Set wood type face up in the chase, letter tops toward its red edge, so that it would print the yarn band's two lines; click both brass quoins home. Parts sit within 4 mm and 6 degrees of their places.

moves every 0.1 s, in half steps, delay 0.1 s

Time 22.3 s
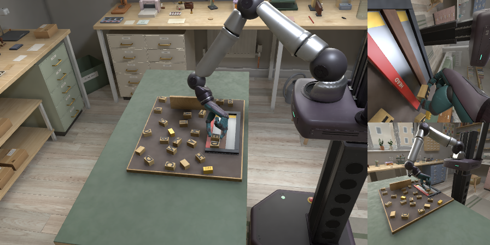C538 R514710491479576439597513482019t515523624i516569625m507545563r490542556l478541551e551597537

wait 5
R501502498
hold
hold
R499502502499500502500t502514497r500501500
R498502504498500504500
R499506502
R501508498
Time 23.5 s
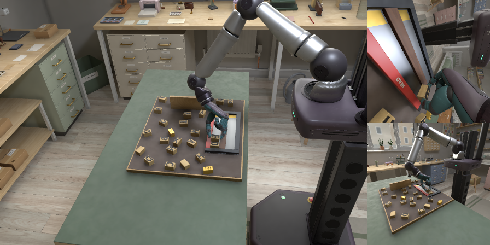C538 R513711491478576438597514482019t516523624i516569625m507545563r490543556l478541551e550598537

R504508495
R507508495
R504508495499500493500
R499510497498500486500
R492512498496500480500
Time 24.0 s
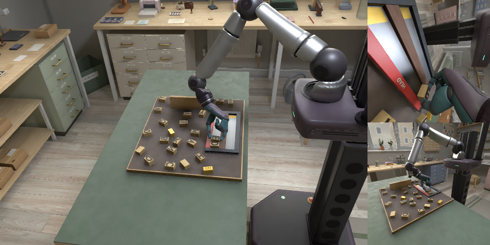C538 R514712490478575438597513482019t516523624i516569625m507545563r490543556l478541551e550599537

R490514497495500478500
hold
R496506498
hold
R501502498500500500500
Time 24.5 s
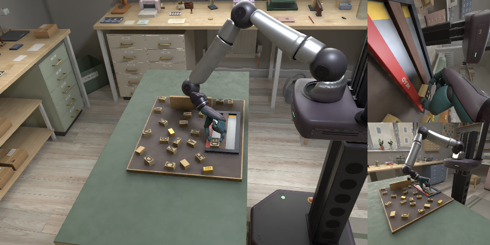C538 R513714490488576436598500482019t516524624i515570625m507545563r490543556l478541551e545605535

hold
Rt501509498i501490498
R500502500t500503499i500496499
Rt500499500i500501500
Rt500497500i500503500
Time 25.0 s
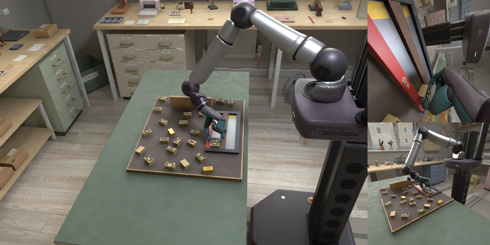C538 R513714490488576436598500482019t516523624i515570625m507545563r490543556l478541551e545605535

hold
hold
hold
hold
R503498499t500499500
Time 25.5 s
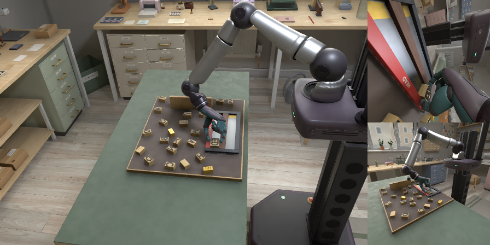C538 R512715490488576436598500482023t516521624i515573625m507545563r490543556l478541551e545605535

R503482499
R499464502500498500500t500498500i500502500m500499503r500499502l500499502
R489458514504484500500m500498507r500497504l501497503
R475466532512466499500t499498501i500502500m500498507r500498506l501498505
R455482556520442501500m500500507r500499503
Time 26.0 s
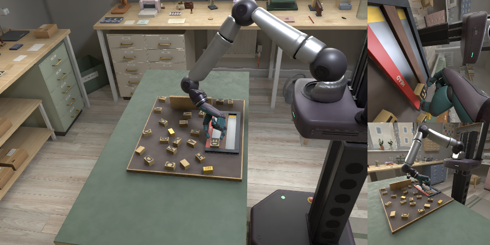C538 R512710491489576436599500484025t516519624i515575625m507544566r490541558l478540553e545602534

R439492575526422502500m500500505r500500502
R428498587530408506500r500500502l500500502
R426498593533400510500r500499503
R425498595532396516500r500500502l500500502e461506425
R429496596530396521500r500500502e475490441
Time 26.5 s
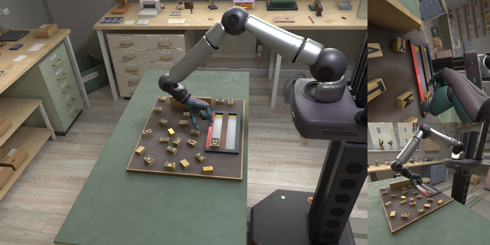C538 R501707507519587454592501539027t515518625i515576625m507543574r490540564l478539558e534605519

R429492599525396526500e494470462
R429484599522396528500e512448475
R431464600518394531500r500500501e531426491
R433448601513394533500e548410506
R434446604508394535500e563412526
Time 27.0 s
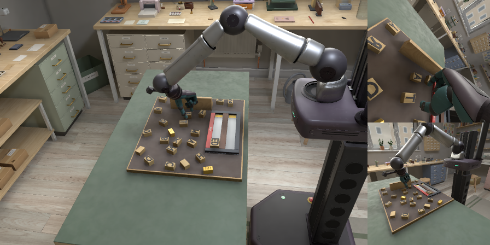C538 R485705529524596489538501593027t515518625i515576625m507543574r490540566l478539559e533598511

R436460604500396536500e568428544
R438480605494396535500e568454566
R438492603490396533500e566480583
R446498592488408530500e564506598
R452502579486420524500e565534614
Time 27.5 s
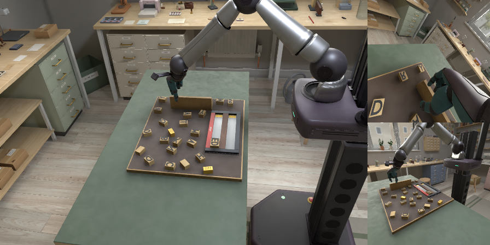C538 R471697550504600500469501595027t515518625i515576625m507543574r490540566l478539559e546585521

R457504570486430520500e575566634
R461504566485436517500
R462506564485442517500
R465504563484444514500
R467516558485450513500
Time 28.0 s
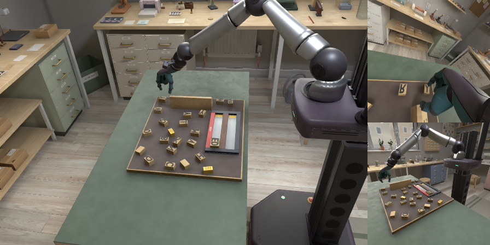C538 R459698567493599487420502560027t515518625i515576625m507543574r490540566l478539559e561601548

R475534552486456511500
R485552535489470508500
R494560517
R498550504
R501536498
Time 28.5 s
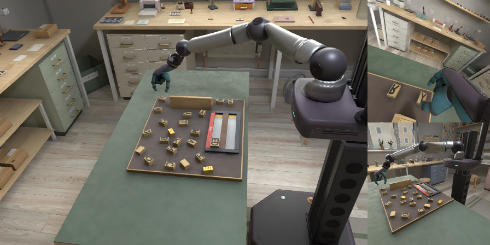C538 R453705576492597475406501534027t515518625i515576625m507543574r490540566l478539559e566631558

R501520498
hold
R501504498
hold
hold
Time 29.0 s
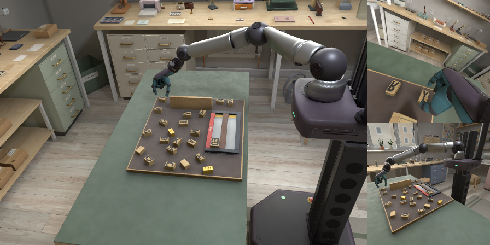C538 R453710576492597475406501534027t515518625i515576625m507543574r490540566l478539559e565634558

hold
hold
hold
R502498496
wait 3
R506506496
R511512496
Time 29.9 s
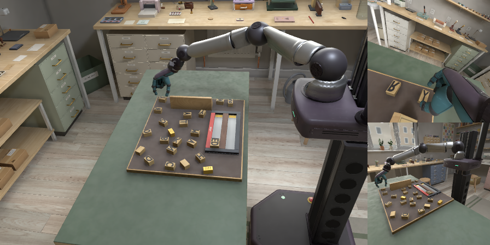C538 R453710576492597475406500534027t515518625i515576625m507543574r490540566l478539559e566634558

R511520496
R507524499
R503526499
R503524499t500506500i500495500e501518498
hold
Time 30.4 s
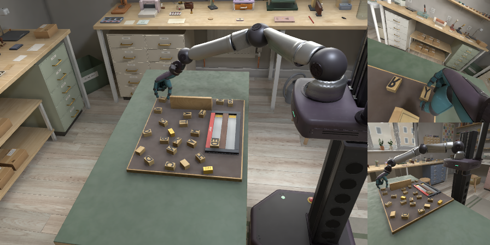C538 R454714576492597475406501534026t515518625i515575625m507543574r490540566l478539559e566636558

Rt500506500i500495500
R501502498t500505500i500495500
Rt500504499i500496499
Rt500509498i501491498m500500498r500501498l501501499
Rt501514496i502486496m500500497r500500497l501500497
Rt501515496m500500497r500500497l501500497
Ri502486497m500500497r500500497l501500497
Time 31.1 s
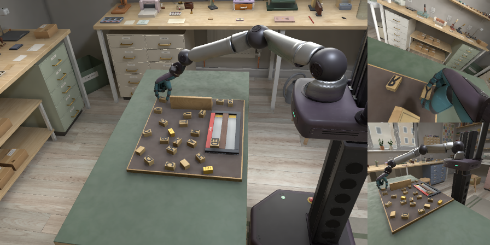C538 R454716576492597475406500534018t515524624i515570625m507543571r490540564l479539557e566638558

Rm500500497r500500497
R501496498t501515497m500500497r500500497l500500498
R501476498
R501448498m500500497r500501497l500500498
R503418499
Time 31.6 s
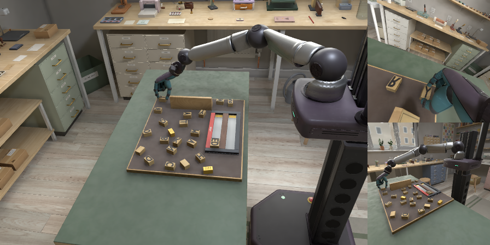C538 R454714576492597475406500534017t515525624i516570625m507543567r490540560l479539554e566637558

R504400495i501485496m500500497r500501498l500501498
R516406481e524430510
R531424459500498500500m500501498r500501498l500501499
R553452428499496497500
R571472405498494495500
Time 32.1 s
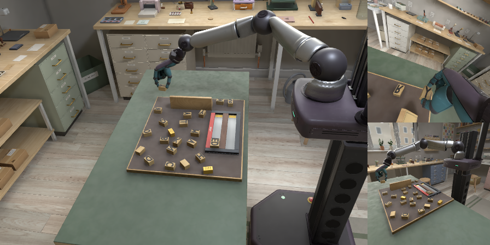C538 R457695572492597476406500534018t515524624i514570625m507544563r490541557l478541552e571624560

R584490387498492495500m500501500r499502499l500501499
R589500381498492495500e548414492
R591520377498492495500
R592540376497492492500
R592566376497492492500
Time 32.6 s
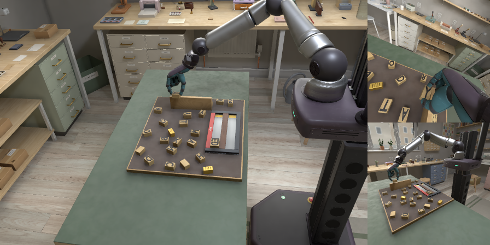C538 R475694548496597475404504529018t515524624i514570625m507545563r490543556l478542551e582604560

R590576375497492492500
R593560374496492494500
R594532375496492494500
R594508377498492495500
R592500380499492493500
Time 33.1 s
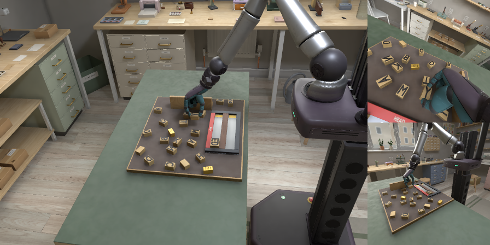C538 R495706521503596472403509522018t515524624i514570625m507545563r490543556l478542550e568582540

R587500389
R580504401498494495500
R563508422500496496500
R544514441500496496500
R525522468
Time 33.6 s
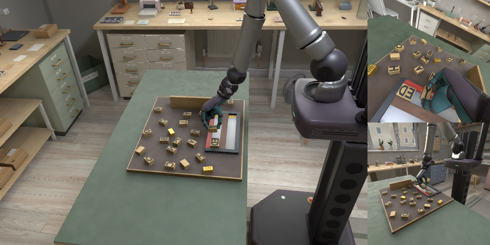C538 R512706499507596472403513518018t515524624i514570625m507545563r490543556l478542550e557569512

R513528486
R505524498
R502516501
hold
hold
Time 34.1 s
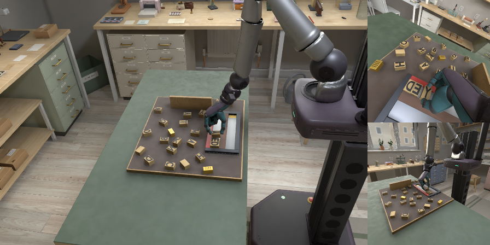C538 R514710496509596472403514518018t515524624i514570625m507545563r490543556l478542550e552572509

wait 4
R502502501
hold
hold
R501504503
R500506504497498501500
R499508502
R501510498
R497510496t500515496
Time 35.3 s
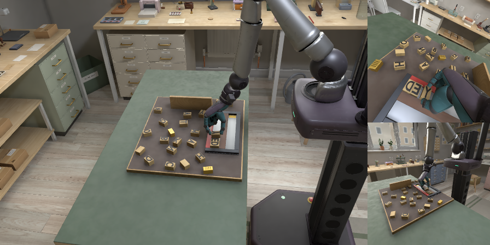C538 R514711497509595471402514517018t515524624i514570625m507545563r490543556l478542550e552573511

R495508496
R497508496501500507500
R504510495503500512500
R509512495504500520500
R510514494505500522500
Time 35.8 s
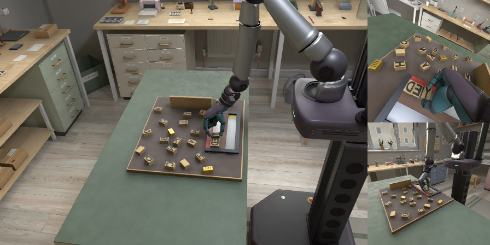C538 R513713496506596472402511517018t514524624i514570625m507545563r490543556l478542550e549575509

R508510497503500517500
hold
hold
hold
hold
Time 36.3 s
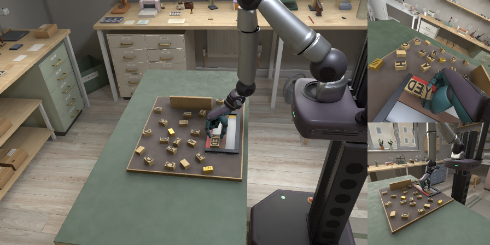C538 R514714495496596474401500517018t514524624i514570625m507545563r490543556l478542550e545579508

Rt500508499i501493499
Rt500499500i500499500
Rt500498500i500502500
Rt500496500i500503500
Ri500503500
hold
Ri500500499
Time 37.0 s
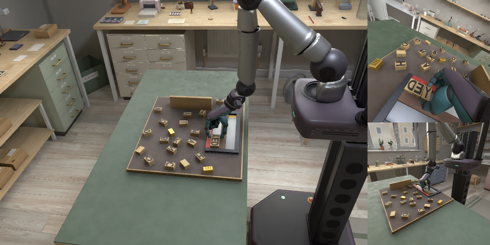C538 R514714495496596474401501517024t514520624i514574625m507545563r490543556l478542550e545579508

Ri500499500
hold
Rt500499500
R503492499t500498500
R503472499i500501500
R491460496502504501500t500497500i500502500m500499503r500499502l500499501
R470462488504510500500t501499500m500499507r501496504l501498505
R439476475507518499500m500498507r500499505l500499504
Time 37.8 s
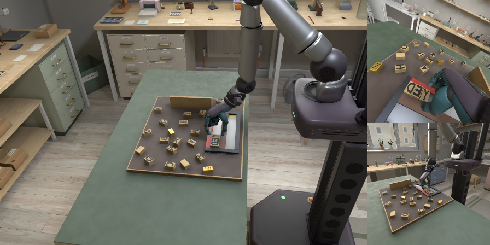C538 R514710495496596474402500517026t514518624i514574625m507545564r490543556l478541551e548575507

R406488461510528498500i501501500m500500506r500499503l501498504
R381498448513536495500m500500504r500501504l501499504
R368500442516540494500l501499504
R363500440516542494500m499500502r500501503
R364500441514542494500r500500502
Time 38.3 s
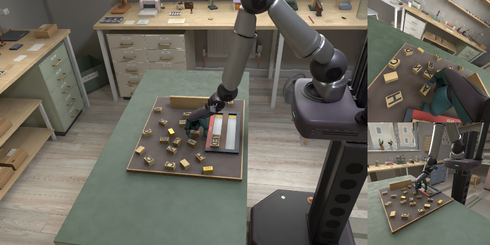C538 R491708487494599484408501540027t515518624i515576625m507544573r490541563l479539558e544573483

R362500441514542494500m500500501
R358498440514540494500r500499501e519640251
R359494438514540494500r500499501e522672286
R366492441514536494500e513678350
R388496452512532495500
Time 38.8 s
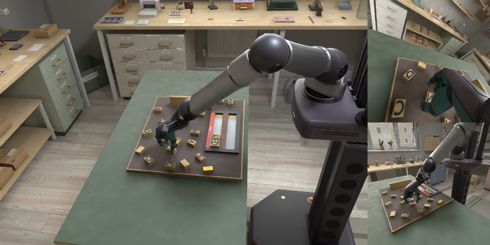C538 R460708474497600494425502566027t515518624i515576625m506543574r490540565l479539559e544595435

R416502463509524495500
R447510476506518496500
R474516490
R492516498
hold
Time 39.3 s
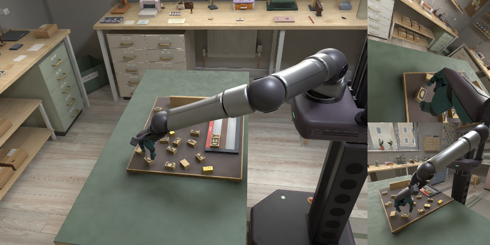C538 R445709468500600500436500577027t515518624i515576625m506543574r490540566l479539559e542620425

hold
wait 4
R503500504
hold
hold
hold
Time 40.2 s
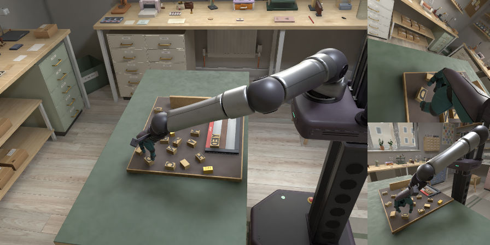C538 R445710468500600500436500577027t515518624i515576625m506543574r490540566l479539559e542621425

R502516501
R502530501498502499500
R504536502
R504530502
hold
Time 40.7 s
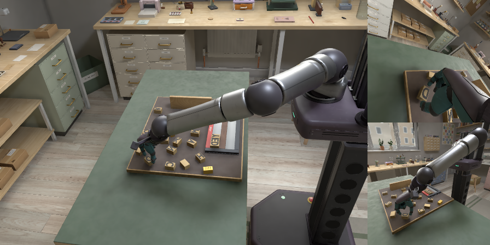C538 R445714468501600500437501577027t515518624i515576625m506543574r490540566l479539559e541623425

hold
hold
Rt500505500i500496500
hold
Rt500505500i500495500
Rt500504500i500496500
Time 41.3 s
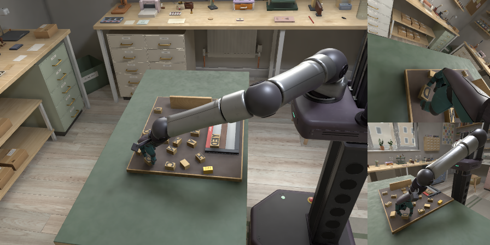C538 R446715468500600500437501577022t515521624i515573625m506543574r490540566l479539559e541624426

Rt500504500i500495500
Rt500504499i500496499
Rt501509498i501491498m500500497r500500498l500501498
Rt501514496i502486496r500500497l501500497
Rm500500497l501500497
Rt501514497i502486497m500500497r500500497l501501497
R502498501m500500497r500500497l500500498
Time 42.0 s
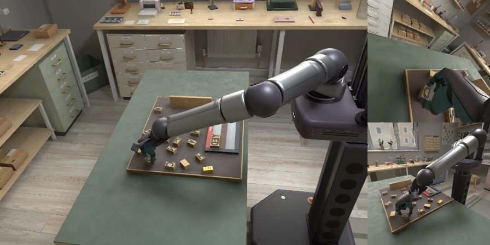C538 R446715468500600500437501577018t515524624i516570625m507544571r490540563l479539556e541624426

R502476501m500500497r500500497l500500498
R505454504499498502500i501486497m500500497r500500497l500500498
R519444511499494502500
R540452522498488499500m500500497r499501498l500501498
R571472537497480496500
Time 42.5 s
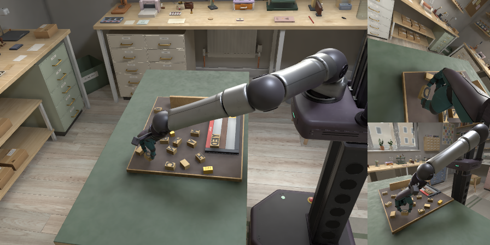C538 R446709468500600499436500577018t515524624i515570625m507544567r491540559l479539553e542619425

R594488548495474496500
R614498558495468496500m500501498r500501499l500501499
R621500561496466494500
R625502563496464494500
R626502561496464494500r500501499l500501500
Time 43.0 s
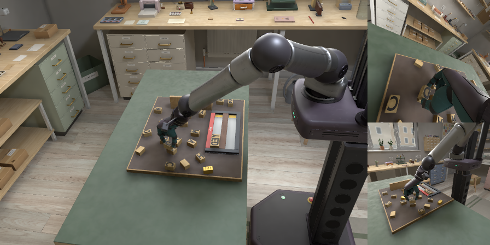C538 R466706478503600497422504563018t515524624i515570625m507545563r490542557l478541551e545594434

R624500560496464494500
R624498560496464494500
R622498560496464494500
R620500559496464494500
R613500555496466494500
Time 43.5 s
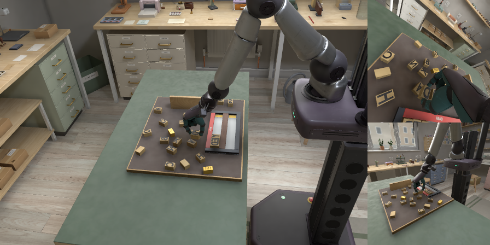C538 R495706493509600497408510537018t515524624i515570625m507545563r490542556l478542551e546572470

R604502551496470494500
R583506540496476494500
R561512530497484496500
R534522517499490497500
R516528508
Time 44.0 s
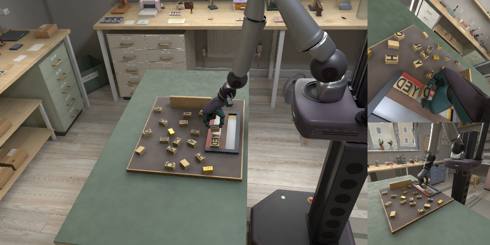C538 R514707502513599497403514519018t515524624i515570625m507545563r490542556l478542551e553567497

R505524503
R502516501
hold
hold
hold
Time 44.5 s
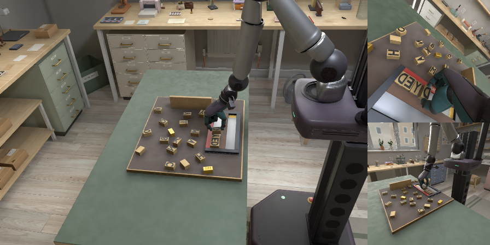C538 R515710502514599497403514517018t515524624i515570625m507545563r490542556l478542551e551570500

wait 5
R501502503497502501500
R498504504
R498508504
R498510499
R497510496
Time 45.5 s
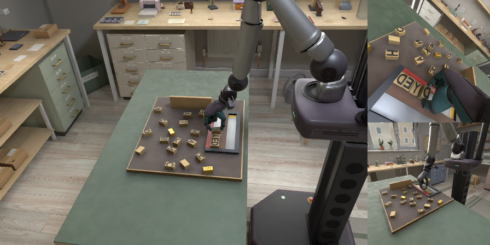C538 R515711503514599496403514518018t515524624i515570625m507545563r490542556l478542551e551570501

R497508496499500502500
R499508497501500507500
R504510497502500514500
R507514495503500521500
R510514494505500522500
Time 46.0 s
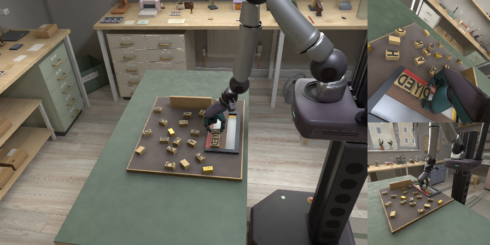C538 R514713502509600497402509518019t515523624i515569625m507545563r490542556l478542551e549572501

R509512495503500517500
hold
hold
hold
hold
Rt501508499i501493499
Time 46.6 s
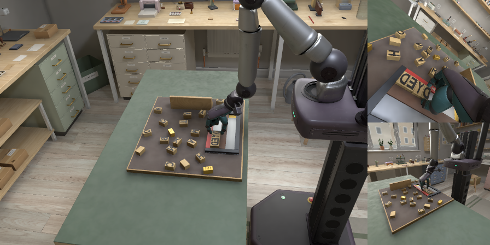C538 R515714501500600498402500518018t515523624i515569625m507545563r490542556l478542551e545576502

Rt500499500i500499500
Rt500498500i500502500
Rt500496500i500504500
hold
hold
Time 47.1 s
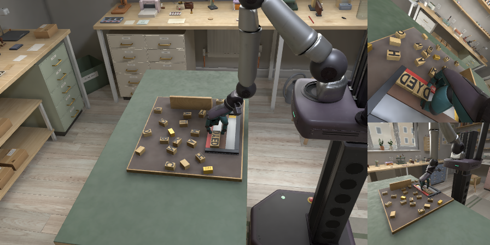C538 R515714501500600498402500518023t515520625i515572625m507545563r490542556l478542551e545576502

Ri500502500
Ri500502500
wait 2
R502490501i500502500
R502470501
R495458491499506502500t500499500i500502500m500499505r500498503l500500502
R483462476497514501500m500500506r500498506l501498505
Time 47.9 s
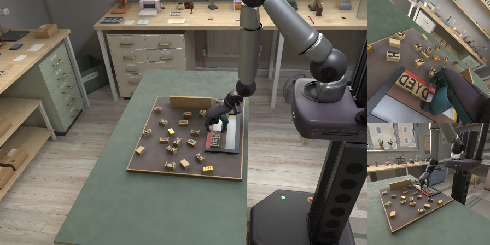C538 R515712501500600498402500518026t515519625i515575625m507545563r490542556l478542551e547574502

R465476454492526503500i499500500m500500506r500500505l501497504
R444490433488540503500m500500506r500500503l501498504
R430498415486550506500m500499505r500500502l500500503
R422500404485558508500r500500502l500500503
R421502401487560509500r500500502
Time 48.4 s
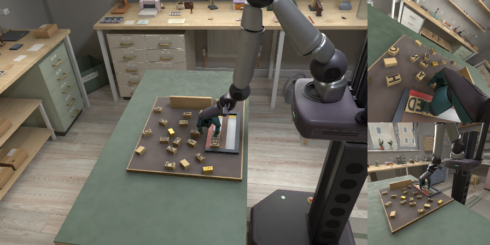C538 R504707489496600491410500543027t515518625i514576625m507543573r490541563l479540558e548570487

R423502402486560511500r500500502
R427502404488558512500m500500501r500500502l500500501e509526358
R429500408488554512500
R439502419490546511500
R455506438492536507500
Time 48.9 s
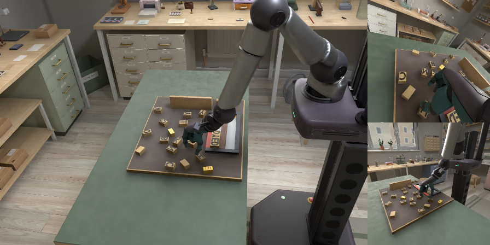C538 R487707467483598486436500576027t515518625i514576625m507543574r490541566l478539560e547575456

R474512463495526506500r500499500
R488514483
R498516495499506502500
hold
hold
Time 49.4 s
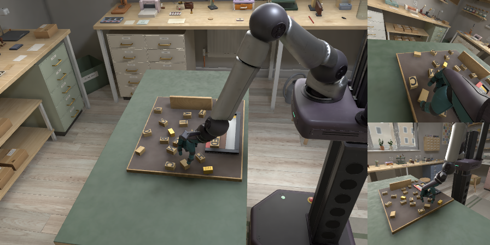C538 R481709460478597486447500585027t515518625i514576625m507543574r490540566l478539560e546580450

R503502504
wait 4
R503502504
hold
hold
hold
R504520502
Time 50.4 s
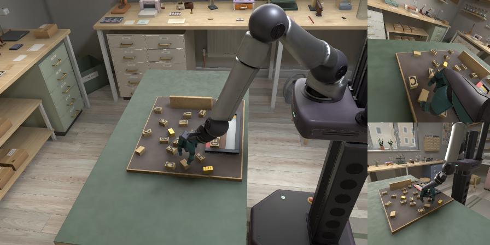C538 R481710461478597486447500585027t515518625i514576625m507543574r490540566l478539560e545581450

R504536502
R504542500
R502532501t500506500i500494500
R502518501
Rt500505500i500494500
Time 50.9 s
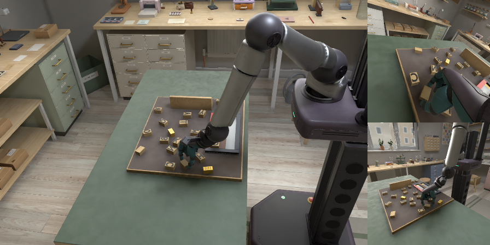C538 R481716461478597486447500585022t515521625i514573625m507543574r490540566l478539560e543585447

Rt500501500i500494500
Rt500504499i501495499
Rt501510498i502491498m500500498r500501498l501500498
Rt501516496i502487496m500500497r500500497
Rm500500497r500500497l501500497
